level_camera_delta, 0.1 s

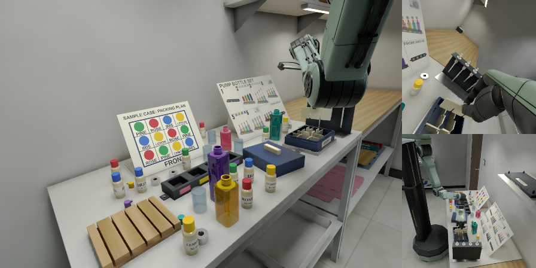R 464 209 873, 10 100 -1, 82 -7 56, 0, tips 20 47 149, 23 63 150, 8 54 76, -13 51 67. Base. Camera 378, -2 33 94, 100 7 0

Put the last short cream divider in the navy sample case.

R504523502501502499501t502509497i501491497m500500500r500499501 B500500500
